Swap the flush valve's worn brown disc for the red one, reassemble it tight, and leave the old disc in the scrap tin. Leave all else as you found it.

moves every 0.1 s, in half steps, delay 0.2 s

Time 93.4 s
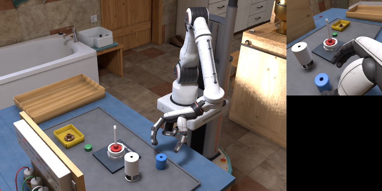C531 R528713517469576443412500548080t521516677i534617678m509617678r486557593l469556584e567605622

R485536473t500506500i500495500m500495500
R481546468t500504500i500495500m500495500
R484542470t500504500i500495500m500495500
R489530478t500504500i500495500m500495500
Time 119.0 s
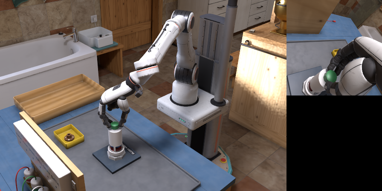C531 R473689523500600499404500529027t521540676i534589678m509587678r486561579l469560572e548610613

R501498496502578499500
R501498496502574499500
R499498496499562498500t505518496m499489496
R499498496499552498500
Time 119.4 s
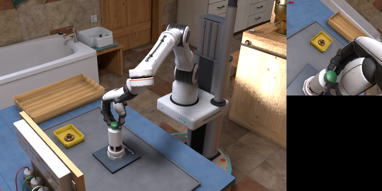C531 R474689523499600500436500577027t520540676i534589678m509588679r486561579l469560572e540622596

R499498498500548500500
R499500498500544500500
R498500501497534499500
R498502501497518499500
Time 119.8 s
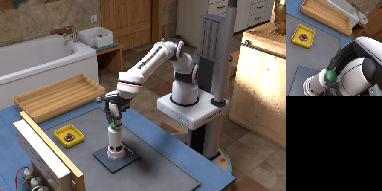C531 R474689522499600499471500596027t520541676i534590678m508588679r486561579l469560572e533634586

Rt505516496i498488497m500487495
hold
hold
R497500499500498500500t503509498i499494498m500493497
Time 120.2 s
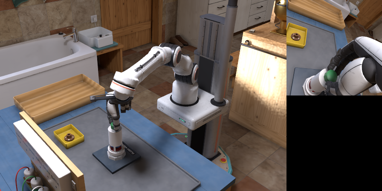C531 R474689522500600499475501597027t521541677i534590678m508588679r486561579l469560572e532637584

R497498499500494500500t500501500i500499500m500499500
R497498499500488500500t500499500i500501500m500501500
R498498501500480500500t500498500i500501500m500501500
R498498501500466500500t500498500i500502500m500501500
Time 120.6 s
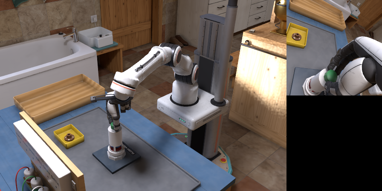C531 R474689522500600499471501596029t520540677i534591679m508590679r486561579l469560572e532636585

R501496502498456501500t500497500i500503500m500502500
R501494502498452501500t500493500i500507500m500510499r500499502l500499502
R501494502499446503500t501495500m501511498r500497509l501497507
R503496501499436503500t501498500m501507499r500499507l500498505
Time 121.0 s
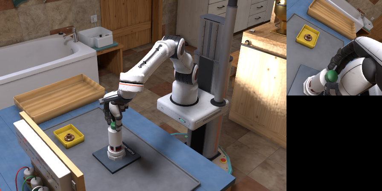C531 R473689522501600500440500580041t520534677i534597678m508597679r486560581l469559573e538626592

R503496503498426501500m501500500r500499504l501497505
R502494506498422501500r500500503l501498504
R502496506498416501500l501498504
R502496506498412501500r500500503l501500503
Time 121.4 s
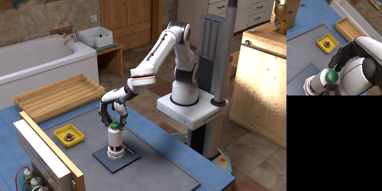C531 R473689522501600500410501544044t521534677i534599678m509600678r486558588l470555580e545614607

R500496506498408501500r500500503l501500502
R500494506496408501500i499500500r500500503l500501502
R500496506496416501500
R500496506496434501500r500499502
